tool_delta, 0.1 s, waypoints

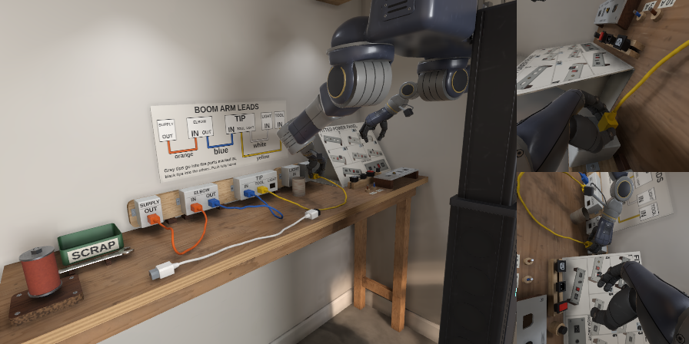R 491 155 1261, 6 88 47, -99 0 13, 38, tips 15 21 124, 24 73 125, 6 73 125, -10 40 66, -21 39 59. L 234 309 1296, -18 90 41, -87 4 -49, 23, tips 22 -32 123, 25 -71 126, 7 -69 125, -10 -43 56, -22 -42 51. Base. Camera 1250, -1 21 98, 100 6 0

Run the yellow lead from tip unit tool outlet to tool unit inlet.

R499503502500500500501t500500500i500500500m500500500r500501500l500500500 L499500502494500488485t498463482i496526491m498520492r500500500l501501501 B501500501
